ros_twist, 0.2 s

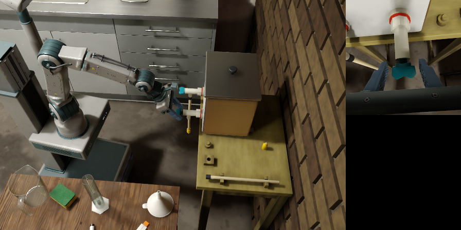R 617 30 936, 60 8 -80, 16 -99 1, 54. Base. Camera 816 -789 2021, -16 58 -80, 97 25 -2

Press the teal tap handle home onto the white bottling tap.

twist: {linear: {x: 0.000, y: 0.000, z: 0.000}, angular: {x: 0.00, y: 0.00, z: 0.00}}
gripper: {position: 0.054}
cmd_vel: {linear: {x: 0.000, y: 0.000}, angular: {z: 0.00}}
